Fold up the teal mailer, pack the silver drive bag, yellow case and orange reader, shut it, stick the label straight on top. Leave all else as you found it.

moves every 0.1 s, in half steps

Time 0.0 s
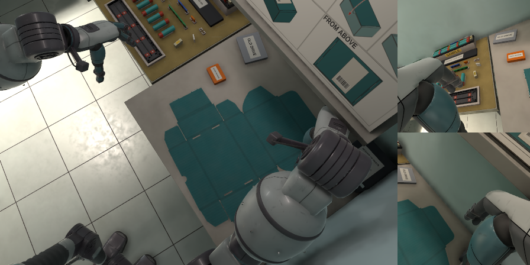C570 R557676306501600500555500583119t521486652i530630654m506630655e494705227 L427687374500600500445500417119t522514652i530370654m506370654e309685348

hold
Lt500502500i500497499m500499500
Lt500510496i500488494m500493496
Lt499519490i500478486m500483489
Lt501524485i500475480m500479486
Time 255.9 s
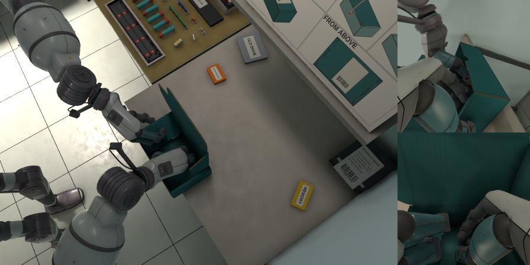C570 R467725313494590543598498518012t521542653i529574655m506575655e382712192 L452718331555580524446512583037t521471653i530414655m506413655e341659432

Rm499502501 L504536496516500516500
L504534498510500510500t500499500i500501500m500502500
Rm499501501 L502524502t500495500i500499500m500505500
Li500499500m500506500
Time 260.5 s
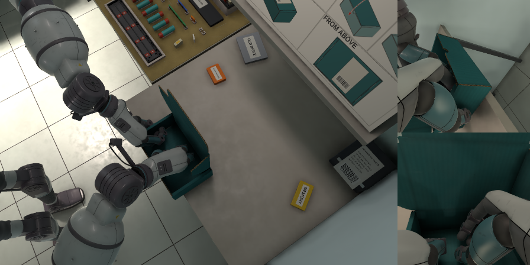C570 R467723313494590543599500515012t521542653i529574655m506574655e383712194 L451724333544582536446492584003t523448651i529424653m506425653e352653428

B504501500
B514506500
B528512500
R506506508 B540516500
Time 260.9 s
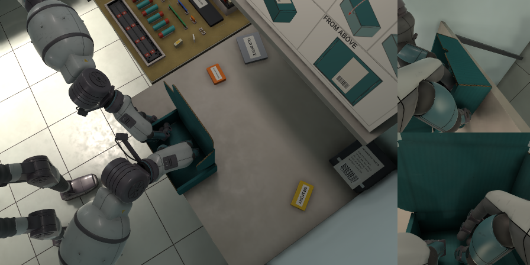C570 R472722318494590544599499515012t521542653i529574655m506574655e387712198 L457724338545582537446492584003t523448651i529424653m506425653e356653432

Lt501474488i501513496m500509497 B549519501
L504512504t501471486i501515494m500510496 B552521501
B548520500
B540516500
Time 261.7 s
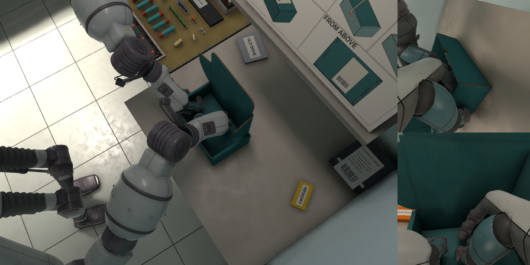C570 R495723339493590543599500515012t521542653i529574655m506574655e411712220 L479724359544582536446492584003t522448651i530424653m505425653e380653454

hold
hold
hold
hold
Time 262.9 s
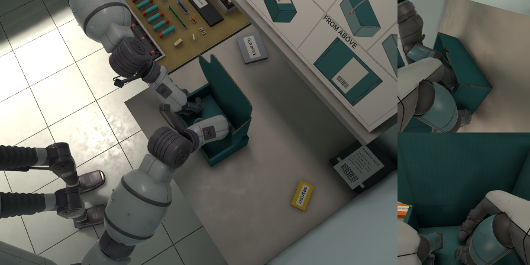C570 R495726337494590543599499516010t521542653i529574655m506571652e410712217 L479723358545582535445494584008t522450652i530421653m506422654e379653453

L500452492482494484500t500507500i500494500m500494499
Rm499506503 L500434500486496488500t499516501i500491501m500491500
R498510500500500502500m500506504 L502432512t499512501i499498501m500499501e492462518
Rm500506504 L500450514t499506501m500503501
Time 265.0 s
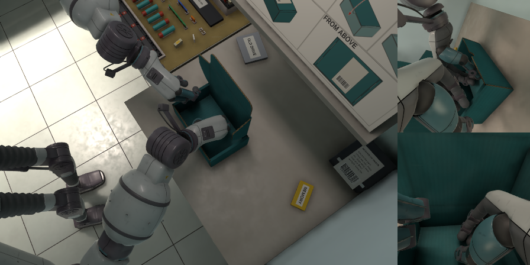C570 R494725337494590543599499516012t521542653i529574655m506574655e410712217 L477710360552580529444506582019t521463653i528425653m506421654e371652459

Li502494503
L500536508t500503500i503490503m500497500
L498520510t500506500i503484503m500494500
L496500512504502506500t500509500i504480502m500491500
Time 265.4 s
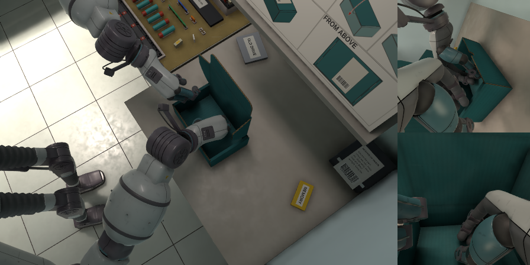C570 R494726337494590543599499516012t521542653i529574655m506574654e410712217 L477710361551581530443506582025t521465653i528421654m506419654e371651459

L496490514506518496500i505481502
L498482518508534484500i503490500e466458530
L496478528508546476500i499503499
Rm499512506 L494482532508554474500i498508499
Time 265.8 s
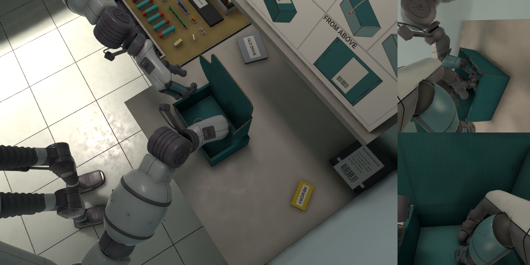C570 R495726337493590543599499516012t521542653i529574655m506574654e410712217 L476706365568572518468506595042t521472653i531407655m505412654e364644465

Rm499512505 L496488530506548476500
L502490524504540480500i499503500
L502492520504538482500
L504490522506536482500
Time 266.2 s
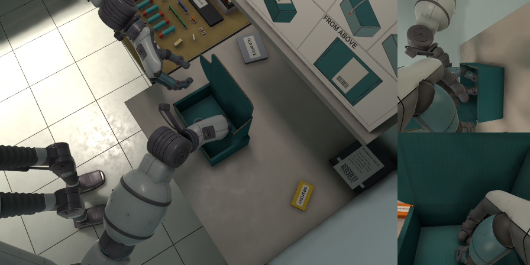C570 R495725337494590543599499516012t521542653i529574655m506575655e410712217 L476702369581559497500505600040t521472653i530411655m505412654e359628470

L502490524506534484500
L502492524504532484500
L516494526504526488500e530436484
L542500530504514496500e538458480
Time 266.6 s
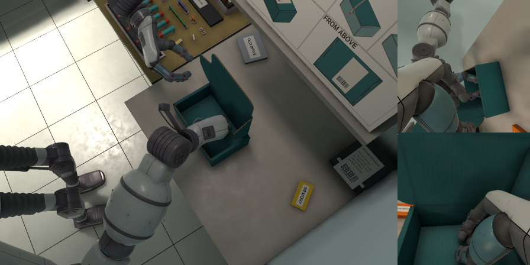C570 R495725337494590543599499516012t521542653i529574655m506575655e410712217 L478700374585550482521500598040t521472653i530411655m505412654e364610468

L562502520e546474476
Rm499510504 L564502496e552490472
L544504472500500500500e544504476
L512504458e520518490
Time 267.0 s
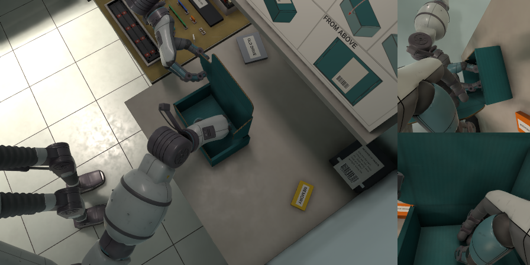C570 R495725337493590543599499516012t521542653i529574655m506575654e410712217 L489700371585550481522500598040t521472653i530411655m505412654e374607463

L482504452
L464504454
L464506452
L480504444
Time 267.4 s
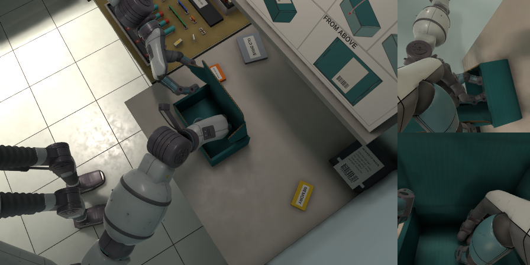C570 R495725337494590543599499516012t521542653i529574655m506575655e410712217 L482701361585550482521500598043t522475653i530411655m505412654e373614464

Rm499510505 L500502440
L522500444t500495500
L540500452t499495500
Rm499509504 L552500466t499494500
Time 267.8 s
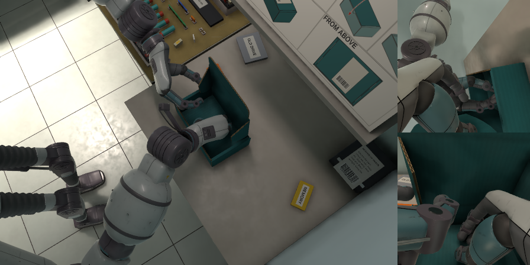C570 R495725337494590543599499516013t521542653i529574655m505577656e410712217 L487700350585550482521500598043t522475654i530411655m505412654e379619460

L554504476t499493499
Rm500507503 L554506490t499494499
Rm500506503 L542508498
Lt499499500
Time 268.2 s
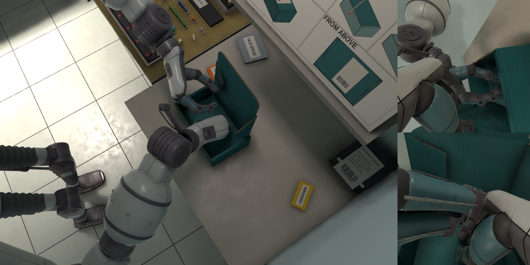C570 R495725337494590543599499516013t521542653i529574655m506576655e410712217 L496701348585550481522500598036t522468653i530411655m505412654e387618454

Lt499501500
Rm499506502 L502502502t499502500
Rm499505502 Lt499503500
Lt499504500
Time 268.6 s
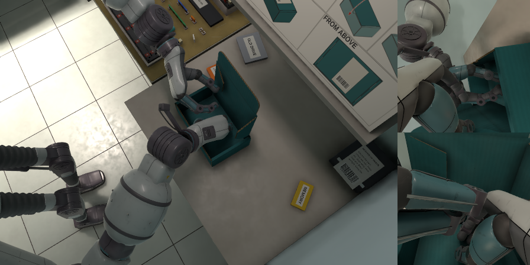C570 R495725337494590543599499516013t521542653i529574655m506577655e410712217 L496701348585550481522500598036t521468653i530411655m505412654e388618454

Rm499504502 L508502502500502500500t499505501
Rm500504502 L520502506500504500500t499505501
Rm500503502 L522500506t499505501
L514500504t499504500
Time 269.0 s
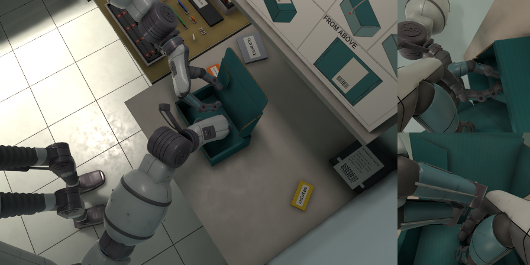C570 R495725337494590543599499516013t521542653i529574655m506577655e410712217 L499701349584550480523500597039t521471653i530411655m505412654e390616452

Rm499502502 Lt499504500
Rm499502502
Rm499501502
L484500500
Rm500500502 L450494496498500498500
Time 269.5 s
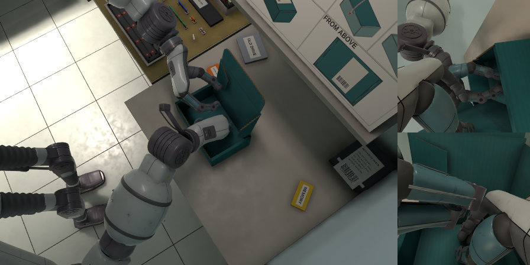C570 R495725337494590543599499516012t521542653i529574655m506576655e410712217 L497701349584550480523500597041t521473653i530411655m505412654e389616453

L428494502496496496500t499508501i500497500m500496501
L426500518496492492500t500511500i500493500m500493500
Rm499501501 L434504528496484496500t500513500i500490500m500490500
L454502528494470516500i500489500m500489500
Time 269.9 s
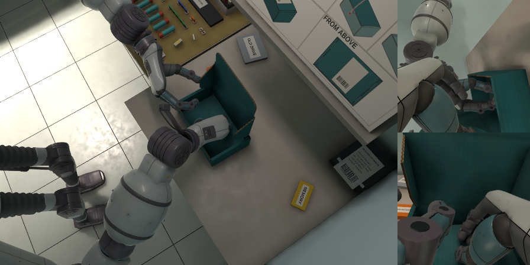C570 R495725337494590543599499516012t521542653i529574655m506576656e410712217 L483700352587547485516502599057t521483653i530405655m505405654e371631464

Rm499500500 L468500528494458536500t501507500i500489500m500489500e458538516
L470502532496454544500t501507500i500489500m500489500e474516510
R498510500 L466506538496454546500t501509500i500489500m500489500e482504508
R496486500m500500501 L464504544496454544500t500511500i500489500m500489500
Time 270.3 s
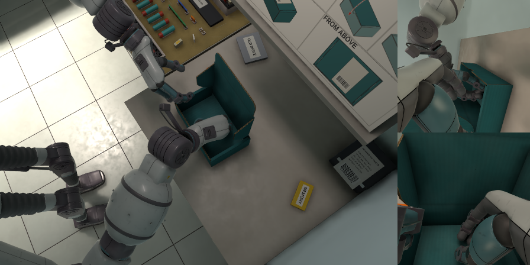C570 R495725337493590543599499517012t521542653i529574655m505575655e410712217 L473702362567573512478505597084t521494653i530389655m505390655e364636467

R496462500 L464506546496454544500t500512500i500489500m500489500
R496440498 L464504546498454544500t500512500i500489500m500489500
R486432492498502502500t500498500i500502500m500501499 L470506548498454546500t500511499i500491500m500489500
R464432480490514502500t500494500i500506500m500504499 L486510550496454546500t500510498i500490498m500489499e522468494
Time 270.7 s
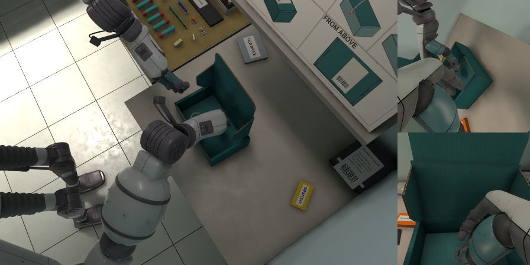C570 R493712335494590542599500514014t521541653i529575655m505576655e414710218 L465704373532591527446494584113t521509653i530375655m505376655e363633468

R458440464482526502500t500491500i500509500m500508499 L512512552496462540500t500510497i500491497m500489498e528472490
R480460438476536504500t500489500i500510500m500510500 L548514554494486526500e528484488
R512480414474540504500t500489500i500511500m500511500 L578518554492506512500t500504498i500493497e526496488
R540494404476538504500t500489500i500511500m500511500 L594520552492514504500e532504484
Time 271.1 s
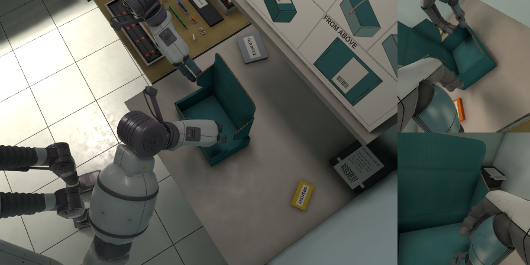C570 R491705320501596528599502487038t521529653i530587655m505587654e417707217 L475708384514596524442488580119t521517650i530372654m505367653e369629465

R556498404478534504500t500489500i500511500m500511500e526470480 L600516546492514500500e538510478
R562500402480532504500t500491500i500508500m500508500e524468478 L598516546492514500500e542518472
R564502404480530504500e522470480 L596516546494514500500e546526468
R570506412480528504500e526474488 L596520546494514500500e552532462
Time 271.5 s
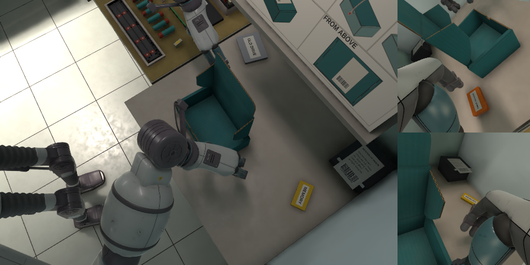C570 R504705299503599514593502464058t521519653i530597655m505597655e421701213 L497711394515597517451493587119t521517650i530372654m505367653e378633459

R582508424484524502500e528474494 L596518546494512500500e556534454
R596516444490514500500e526476500 L596518546494512500500e560536446
R604522462e526478508 L596518546494514500500e568536436
R608524472e528482514 L590518544494514500500e574532426
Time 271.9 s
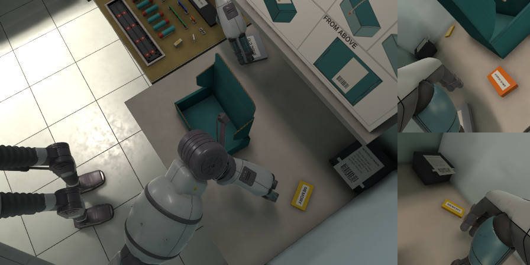C570 R525708287503600508590501456058t521518653i530597655m505597655e427696213 L518714404516598509461498592119t521517650i530372654m505367653e392641447

R608524476e530482520 L582518540494512500500e574524420
R608524478e532480526 L562526530
R610524478e534478530 L540532522
R610524478e538476536 L520520514
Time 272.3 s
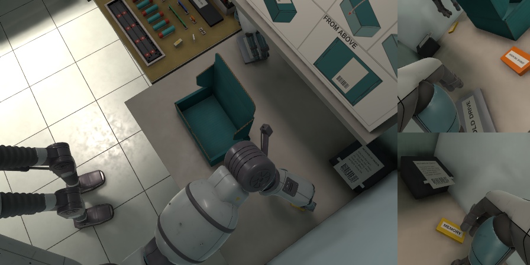C570 R549713282502600507590501456058t521518653i530597655m505597655e435691219 L530720409515599505464501593119t521517650i530372654m505367653e406645431

R602526482e536478538 L506508506
R570532498
R534538510
R510528510 L498500500
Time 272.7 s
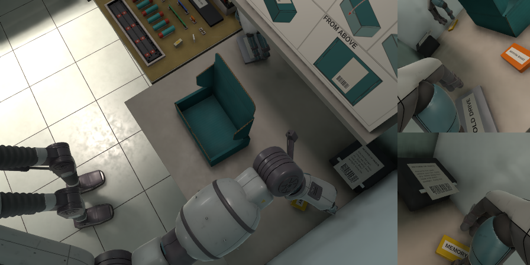C570 R562720282503600508590501456058t521518653i530597655m505597655e441688226 L530720410516599506464500593119t521517650i530372654m505367653e407645430

R502508504
hold
hold
hold
hold
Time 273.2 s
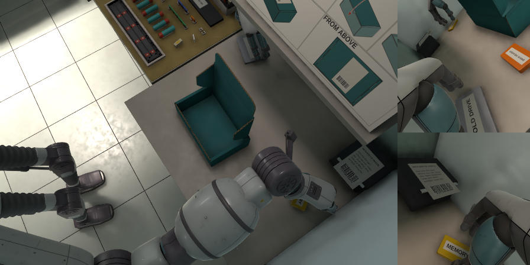C570 R562720282504600508590500456058t521518653i530597655m505597655e440689227 L530720410516598506464500593119t521517650i530372654m505367653e406645431

hold
R498502500 L498498500
hold
hold
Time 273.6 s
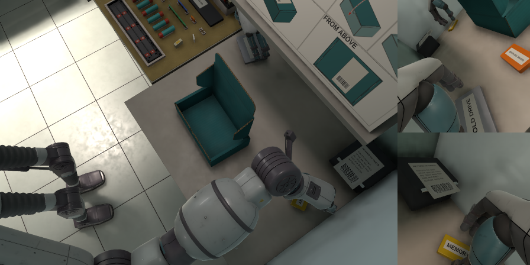C570 R562720282504600508590500456058t521518653i530597655m505597655e440689226 L530720410516598506464500593119t521517650i530372654m505367653e406645431

hold
hold
Le498512498
L500500498e496526494
L500502498e496534492
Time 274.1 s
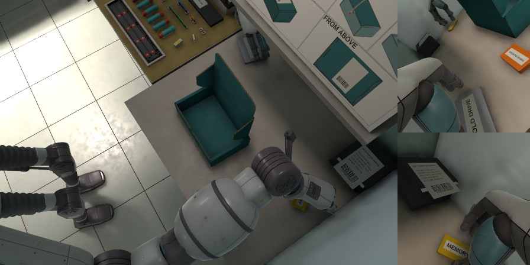C570 R562720282504600508590500456058t521518653i530597655m505597655e440689226 L530720409516599506464500593119t521517650i530372654m505367653e406648430

Le496534490
R500500500 Le496536488
Le496534486
Le498534482
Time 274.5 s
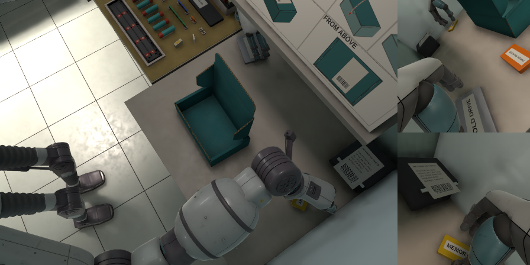C570 R562720282504600508590500456058t521518653i530597655m505597655e440689226 L530720410516599506464500593119t521517650i530372654m505366653e405656428

Le500532480
Le500532480
Le500532478
Le502530474
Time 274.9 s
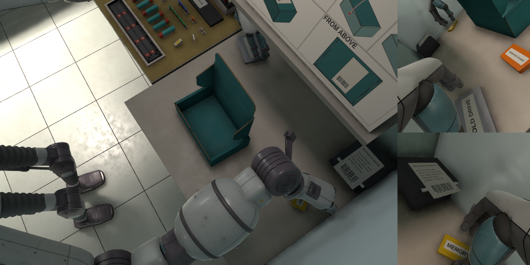C570 R562720282504600508590500456058t521518653i530597655m505597655e440689226 L530720410516598506464500593119t521517650i530372654m505366653e405663423

Le504526474
L500500498e504526472
Le504528470
Le506524468
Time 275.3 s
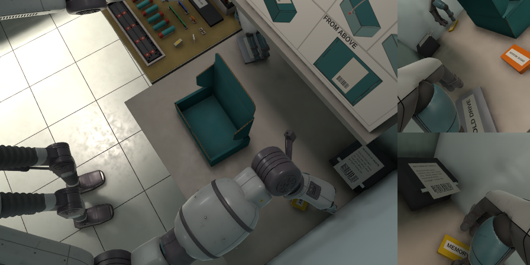C570 R562720282504600508590500456058t521518653i530597655m505597655e440689226 L530720410516598506464500593119t521517650i530372654m505366653e406668417

Le508522468
Le506516474
L500502500
hold
